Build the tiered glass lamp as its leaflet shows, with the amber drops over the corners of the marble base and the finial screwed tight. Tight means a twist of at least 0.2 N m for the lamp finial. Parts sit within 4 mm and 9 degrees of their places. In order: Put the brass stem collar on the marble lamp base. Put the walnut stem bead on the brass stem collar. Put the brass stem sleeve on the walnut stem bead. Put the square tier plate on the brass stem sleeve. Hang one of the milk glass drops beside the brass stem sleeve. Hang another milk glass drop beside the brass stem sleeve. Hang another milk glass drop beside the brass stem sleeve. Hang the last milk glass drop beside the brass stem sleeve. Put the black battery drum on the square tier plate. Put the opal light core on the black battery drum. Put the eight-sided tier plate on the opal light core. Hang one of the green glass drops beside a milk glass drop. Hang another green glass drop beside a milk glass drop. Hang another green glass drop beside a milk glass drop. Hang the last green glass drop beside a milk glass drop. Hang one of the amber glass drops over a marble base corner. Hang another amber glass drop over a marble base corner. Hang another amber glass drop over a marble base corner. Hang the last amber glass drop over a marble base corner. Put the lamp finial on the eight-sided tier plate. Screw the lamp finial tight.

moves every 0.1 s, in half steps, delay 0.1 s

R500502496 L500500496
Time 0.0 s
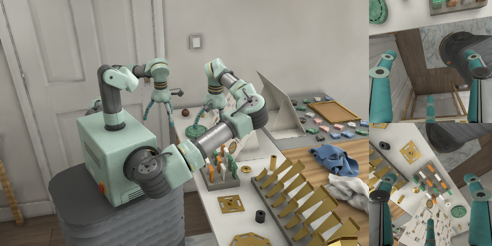C529 R528663538500600500444500583142t500418647i571541647m429541647e550616472 L471674581500600500556500417142t500582647i571459647m429459647e413637615

R500498496 L500498496
R500488496e497484502 L500488496e503484501
R499472498e497468502 L499472498e502468499
R499454498e497452502 L499454498e502452499
R498442497e495442503 L499442498e504442500
R498440497e497440502 L500440496e504440500
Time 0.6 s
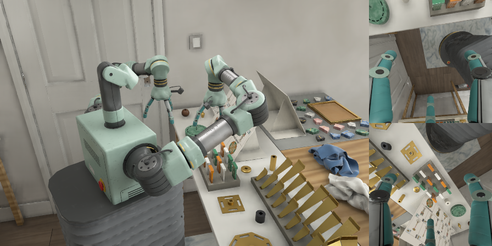C529 R528656538500600500444500583142t500418647i571541647m429541647e550609472 L471667581500600500556500417142t500582647i571459647m429459647e413631615

R498444497e497442502 L500444496e504442500
R500450496e498446501 L500450496e504444500
R500452496e498448501 L499452498e503446501
R500452496e498448501 L499452498e503446501
R498452497e499448503 L498450497e503446501
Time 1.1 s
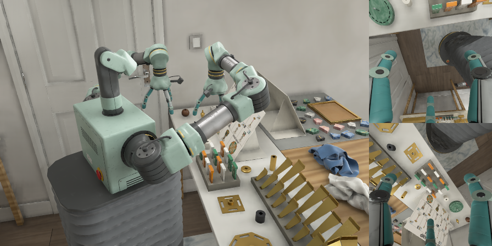C529 R528645538500600500444500583142t500418647i571541647m429541647e550597472 L471657581500600500556500417142t500582647i571459647m429459647e413619614

R498448497e498444504 L500446496e504444500
R498448497e498444504 L500448496e504444500
R500446496e497442502 L500448496e504444500
R500452496e498446501 L500450496e503446501
R501458497e501452502 L498458497e503450501
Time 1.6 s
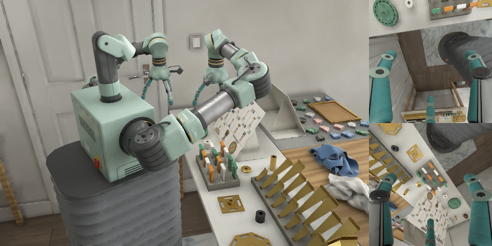C529 R528632538500600500444500583142t500418647i571541647m429541647e550586472 L471644581500600500556500417142t500582647i571459647m429459647e413608615

R499474498e502464503 L501472497e503462501
R498488497
hold
R500502496 L498502497
hold
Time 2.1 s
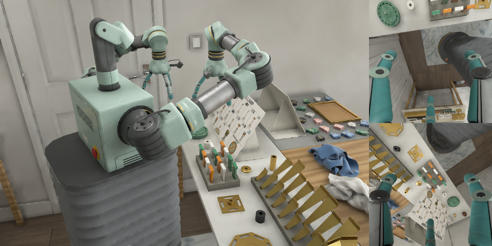C529 R528629538500600500444500583142t500418647i571541647m429541647e550582472 L471641581500600500556500417142t500582647i571459647m429459647e413603615

hold
hold
R507504474 L501502494500492500500t500492500i493504500m507504500
R518508446 L503506493500482500500t500488500i489506500m511506500
R532514412 L507510493500470500500t500489500i490506500m510506500
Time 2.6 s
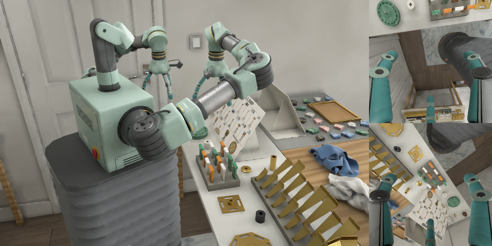C529 R529629535500600500444500583142t500418647i571541647m429541647e552582469 L471641581500600500559500419133t500575647i565463647m436463647e413604615

R539518388 L510512489500462500500t500491500i491505500m509505500
R544522374 L511514488502456499500t500494500i490506500m510506500
R545524368 L511514488502454499500t500495500i490506500m510506500
R544524366 L511516491500452500500t500495500i491505500m509505500
R545524368 L509516492500452500500t500493500i490506500m510506500
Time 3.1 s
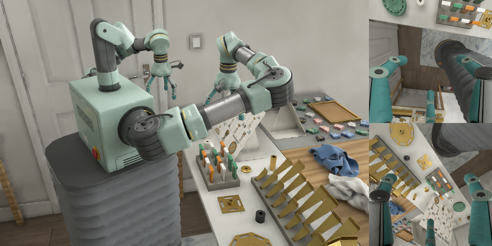C529 R538634510500600501444500583142t500418647i571541647m429541647e561586444 L473644579500600500581500441103t500564647i550471647m450471647e416607615

R545524368 L509518492500452500500t500492500i490506500m510506500
R545524368 L511516491500454500500t500492500i490506500m510506500
R545524368 L511516491500454500500t500492500i496502500m504502500
R545524368 L511516491500452500500t500491500i496502500m504502500
R545522368 L509516492500452500500t500492500
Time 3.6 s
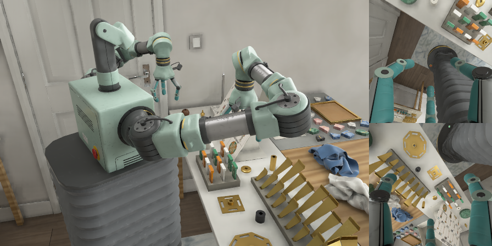C529 R548639482500600500444499583142t500418647i571541647m429541647e560592414 L476647578500600500596500473078t500551647i539477647m461477647e420610615

R545522368 L509516492500452500500t500500499
R545522368 L509516492500454500500t500492498i487507497m513507497
R544524371 L510518494502454499500t500496500i499500500m501500500
R544524371 L509518492500454500500t500491499i492505498m508505498
R544524371 L510518494500452500500t500500501i506497501m494497501
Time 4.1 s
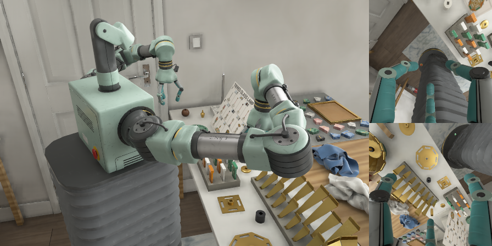C529 R558643454500600501444499583142t500418647i571541647m429541647e550599386 L478651577500600500600500508062t500542646i533481646m467481646e423614615

R544524371 L509516492500452500500
R542522375 L510516494500452500500
R536520392 L509516492500454500500
R527516415 L510518494500454500500
R516510450499500498500 L508518495500454500500
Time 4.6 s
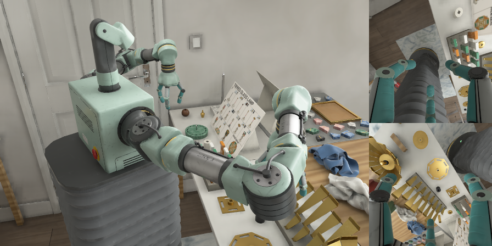C529 R568648428499600501444499583142t500418647i571541647m429541647e537608368 L481654575500600500589500545070t500543647i537479647m463479647e427619614

R507504477 L508518495500452500500e517504497
L508518495500452500500e512494497
L508518495500454500500e515498498
Re506494506 L508516495500454500500
R496504500 L507518493500454500500
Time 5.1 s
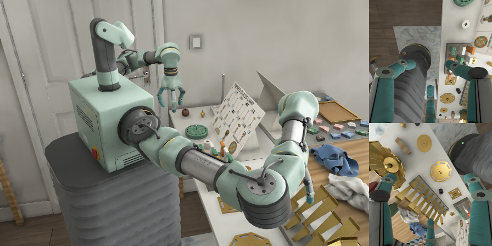C529 R569648427500600500444500583142t500418647i571541647m429541647e536609367 L483657574500600500571500571070t500543647i537479647m463479647e430620614

L507514493500452500500e514506496
L508516495500452500500e512504497
L508518495500452500500e514510496
L508520495500454500500e516510495
L509516492500454500500e517506497
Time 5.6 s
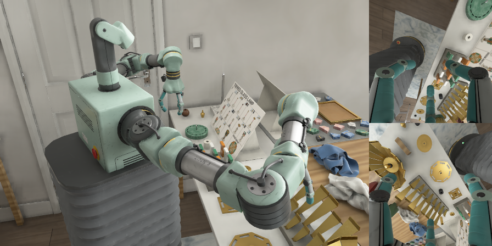C529 R569648426500600500444500583142t500418647i571541647m429541647e536609367 L486660572499600500542501591070t500543647i537479647m463479647e432623613

L508516495502456499500e514506496
L506516494502460499500e512508497
L504512495500468500500
hold
L499504498500492500500
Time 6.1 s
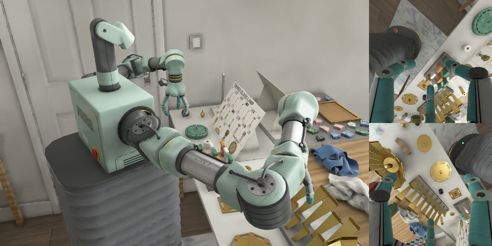C529 R569648426500600500444500583142t500418647i571541647m429541647e536609367 L488663571499600500516500599070t500543647i537479647m463479647e434625612

L498502501
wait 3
L496502500
R494502501 L494502501
hold
hold
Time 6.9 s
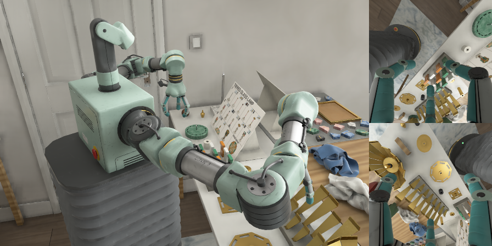C529 R568648427500600500444500583142t500418647i571541647m429541647e536609367 L488663571499600500515500599070t500543647i537479647m463479647e434625612

hold
L497504499
hold
hold
B503505495
B509514486
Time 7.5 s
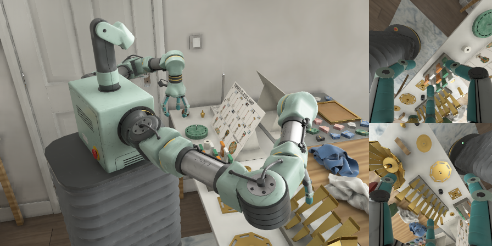C529 R568648426500600500444500583142t500418647i571541647m429541647e535609367 L488663571499600500515500599070t500543647i537479647m463479647e435625613

B516525475
B522535465
B528543457
B533550450
B536554445
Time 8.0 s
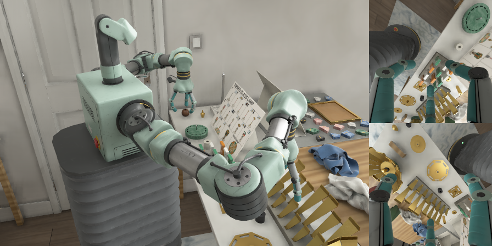C529 R561648432500600500455500590142t500418647i571541647m429541647e522608377 L500664586499600500528500596070t500543647i537479647m463479647e452626634

B538557441
B539558440
R498502497 B539557441
B537554444
B533549449
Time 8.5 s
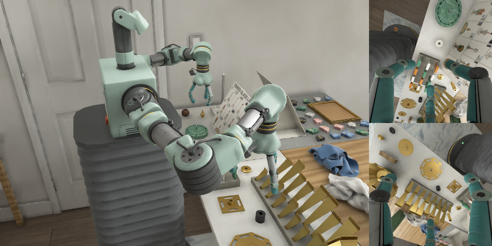C529 R552648442500600500475500597142t500418647i571541647m429541647e501609395 L523664605500600500547500588070t500543647i537479647m463479647e487625661

L496500498 B528543456
B523535465
B516526474
B509516484
hold
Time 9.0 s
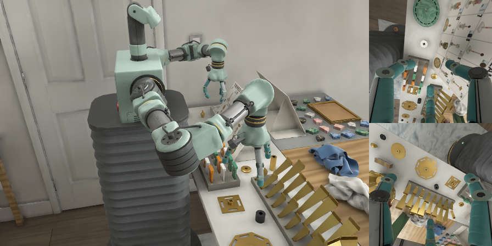C529 R548648449500600500486500599142t500418647i571541647m429541647e491609408 L538664614499600500557500582070t500543647i537479647m463479647e508625673

hold
hold
hold
hold
hold
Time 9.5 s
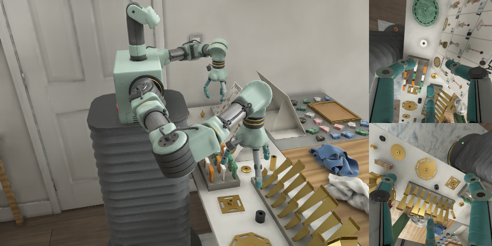C529 R547648447500600500486500599142t500418647i571541647m429541647e492609408 L538663613500600501557500582070t500543647i537479647m463479647e508625673

hold
hold
hold
hold
hold
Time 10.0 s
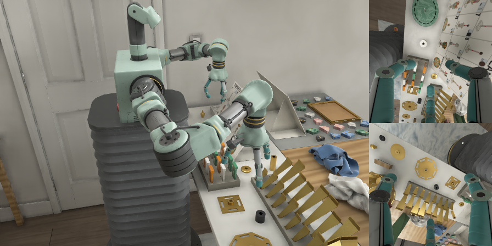C529 R547648448500600500486500599142t500418647i571541647m429541647e492609408 L538663613500600500557500582070t500543647i537479647m463479647e508625673

hold
L507512484
L516522462e534496472
L528542435
L536556418
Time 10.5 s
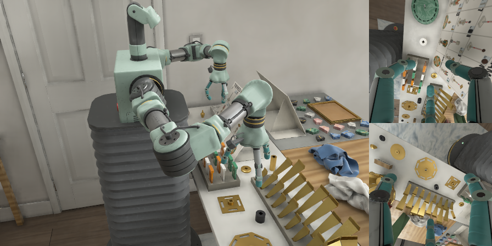C529 R547648448500600500486500599142t500418647i571541647m429541647e492609408 L540666608499600501557500582070t500543647i537479647m463479647e513626669

L537564404
L536562395
L534554389499498498500e566524405
L539546388
L545546391
